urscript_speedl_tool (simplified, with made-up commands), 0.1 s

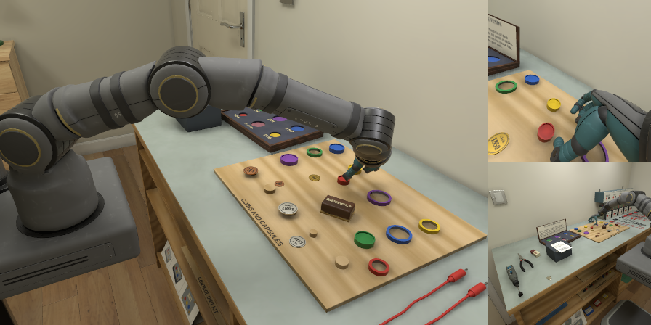R 247 418 674, -23 91 35, 84 0 54, 30, tips 13 7 95, 13 64 92, 5 36 62. Base. Camera 456, 0 50 87, 100 0 0

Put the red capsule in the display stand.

speedl(in_tool([0.000, 0.000, 0.000, 0.00, 0.00, 0.00]), a=5)
rq_move(167)
set_thumb([0.002, -0.029, 0.009])
set_index([0.000, 0.000, 0.000])
set_middle([0.000, 0.000, 0.000])
set_base([0.000, 0.000, 0.00])
